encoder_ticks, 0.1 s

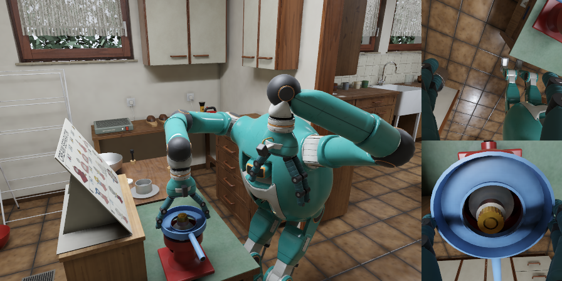R joints 129 24 -87 60 109 -87 -102, 553 73 172, 0 0 -100, -96 27 0, 126, tips 0 -78 144, 12 78 144, -12 78 144. L joints 132 91 -72 97 -64 115 -43, 441 337 356, 0 -1 -100, 9 -100 1, 126, tips 0 75 145, 12 -74 147, -12 -74 147. Torso joints 400. Base. Camera 941 727 685, -58 -75 -32, -79 61 -1
3519,2319,1055,2729,3287,1053,891,126,0,-78,144,12,78,144,-12,78,144,3550,3080,1230,3148,1318,3354,1557,126,0,75,145,12,-74,147,-12,-74,147,400,0,0,2048

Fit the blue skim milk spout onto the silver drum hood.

3516,2322,1055,2735,3284,1057,894,124,0,-60,149,12,67,148,-12,63,149,3550,3081,1230,3149,1318,3354,1557,126,0,75,145,12,-74,147,-12,-74,147,401,0,0,2048
